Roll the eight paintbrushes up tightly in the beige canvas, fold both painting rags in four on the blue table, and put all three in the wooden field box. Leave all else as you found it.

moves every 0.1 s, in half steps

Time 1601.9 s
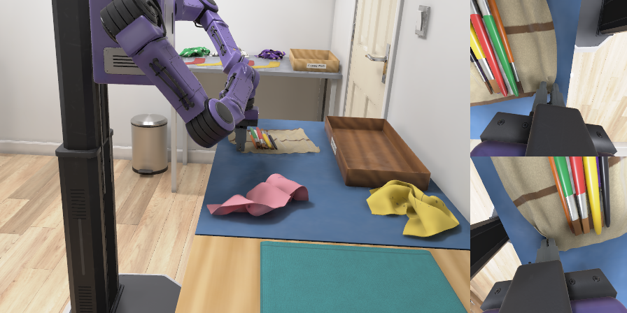C519 R507618609500600504600500492003e487574526 L502618657500600498402500522007e470525726

hold
L500502500500500500497
hold
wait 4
R500500500 L502500499498498501500
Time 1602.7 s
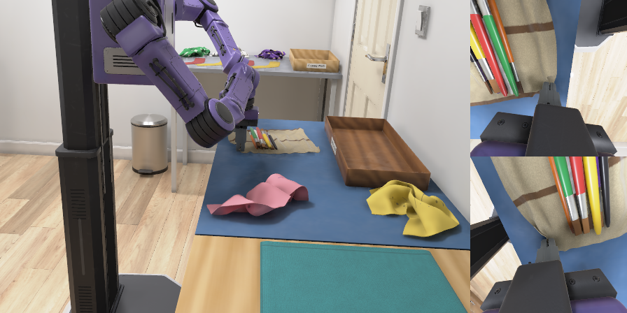C519 R507618609500600504600500492003e487574526 L502618657500600498402500522001e470525726

R500498500 L500496500
R500494500502498499500 L500494500498496501500
R498490501503496500500 L500490500497494500500
R497488500503494500500 L500488500497492500500
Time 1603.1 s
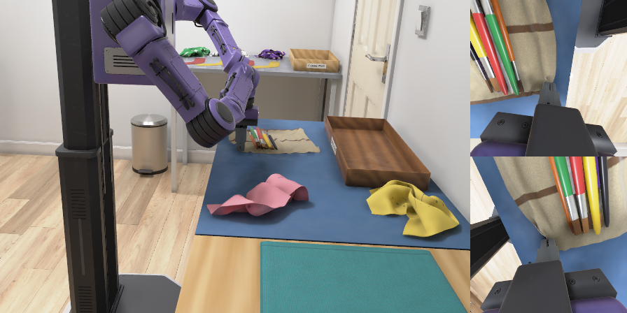C519 R507618609501600504600500493003e488574526 L502617657499600497402500520001e470525726

R497486500503494500500 L500486500496492501500
R499486498e500502497 L500486500496492501500
R500486500502496499500 L500486500496494501500
R498488501503496500500 L500486500497494500500
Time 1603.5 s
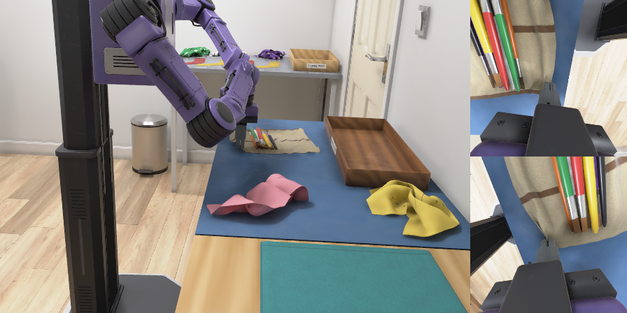C519 R507615609501600505600500496003e488574525 L502615657499600495401500515001e467524727

R498488501503494500500 L500486500497494500500
R499490498 L500490500497494500500
R499492498502496499500 L500492500
L500496500498496501500
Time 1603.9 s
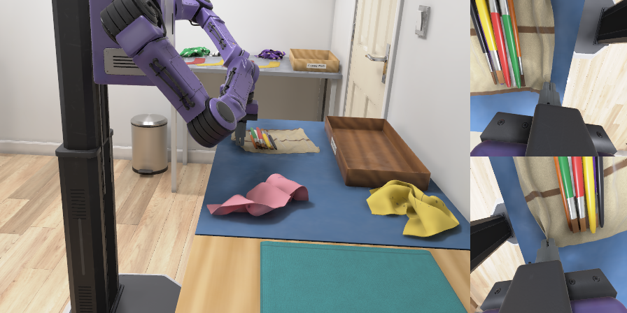C519 R507613609500600507600500499003e488574525 L502613657499600493401500512001e465524728

hold
hold
L500500500500500500500
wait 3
R500498500 L500498500
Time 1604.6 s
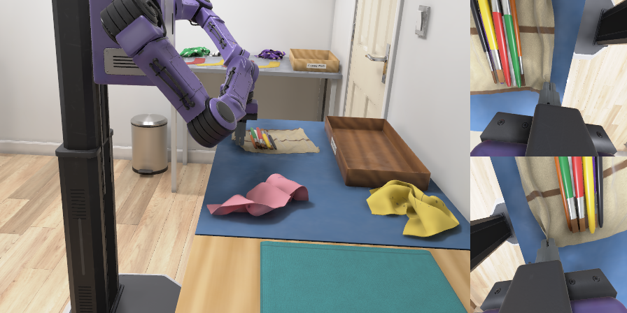C519 R507613609501600507600499499003e488574524 L502613657499600493401500511001e465523728

R503496500501500502500 L500496500
R506494500 L503492500498498501500
R507490499501498504500 L504490499498496504500
R510488499501498504500 L508486501497496505500
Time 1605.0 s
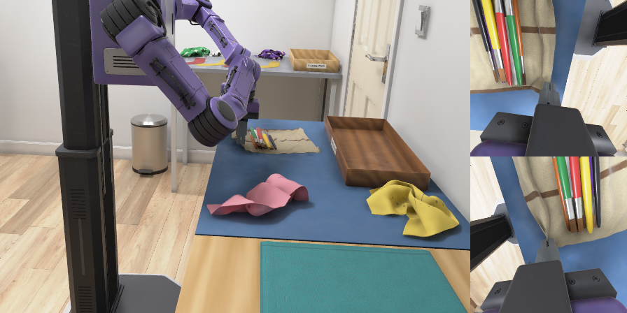C519 R508612609499600508600501499003e489573524 L502612657498600492400499510001e465523728

R513484499502496506500 L510482499495496507500
R516484500504496507500 L513480499495494507500
R517482501504496507500e505496503 L513482499495492510500
R517484501504496507500 L514482501495492510500
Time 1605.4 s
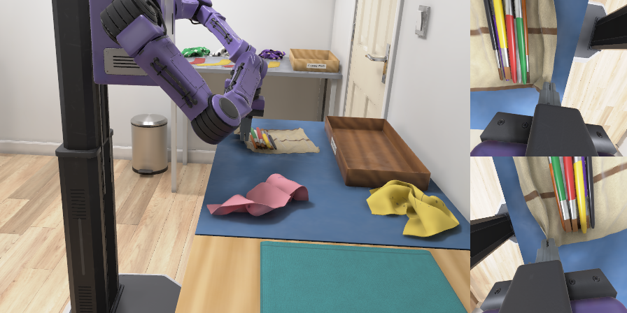C519 R510609609495599509600505502003e491572524 L504609657494599489400494506001e465522728

R517486501504496507500 L517484501495494510500
R518486500504498507500 L517484501495494510500
R520488501504498510500 L518488500495492512500
R520488501505498512500 L520488501496492514500
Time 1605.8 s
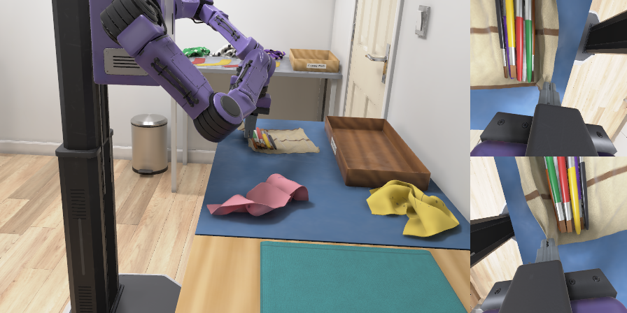C519 R513607609490599511599510503003e492571525 L507606657488598486401488502001e466521728

R523490502505496514500 L523488502495492515500
R520490501506496513500 L524490503496492517500
R521492503505496514500 L525492502496492517500
R521492503505498514500e505496512 L525494502496494517500
